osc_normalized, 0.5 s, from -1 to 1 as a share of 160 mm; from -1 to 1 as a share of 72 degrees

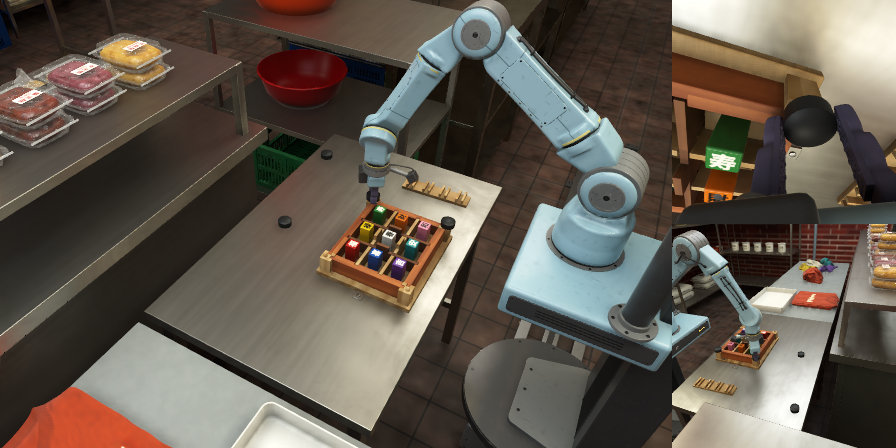R 566 31 70, 1 -1 -100, 50 -87 1, 35. Camera 142 1046 938, 35 -67 -66, -88 -48 3

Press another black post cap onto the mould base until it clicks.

[0.001, -0.002, 0.023, -0.001, 0.004, 0.002, -0.28]
